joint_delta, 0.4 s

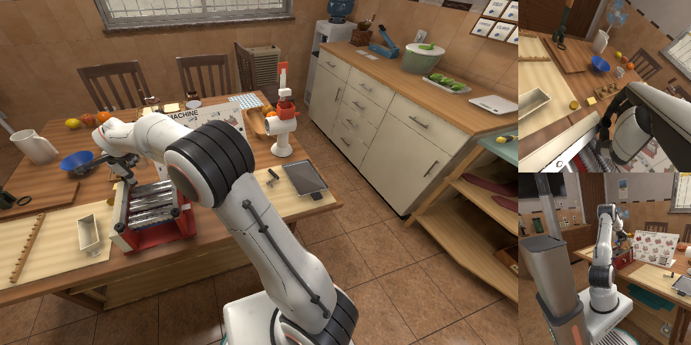R joints -35 33 80 -16 34 4, 678 439 130, 0 1 -100, 88 47 1, 8, tips 22 46 154, 25 87 155, 9 63 89, -14 59 80, -31 59 72. Torso joints 417. Base. Head -18 46. Camera 19 134 725, 66 -21 -72, -30 -95 0

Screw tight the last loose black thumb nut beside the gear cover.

R465506489287571794492t506520491i504481490m500500500r500501499l501500500 B500500500 E501500
